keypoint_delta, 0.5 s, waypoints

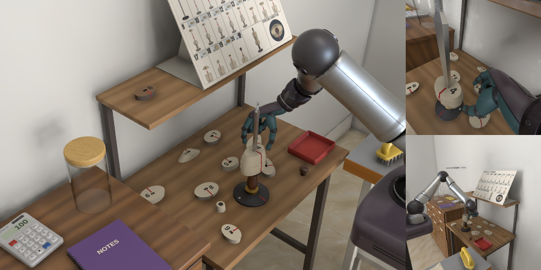R 157 918 1193, -16 92 -35, -91 0 41, 38, tips 15 10 125, 15 83 126, 6 44 73, -10 41 63, -22 40 57. Base. Camera 1070, 0 60 80, 100 0 0

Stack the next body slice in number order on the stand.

R446604589505485470493484462t500500500i500501500m500500500r500499503l501499503 B500500500
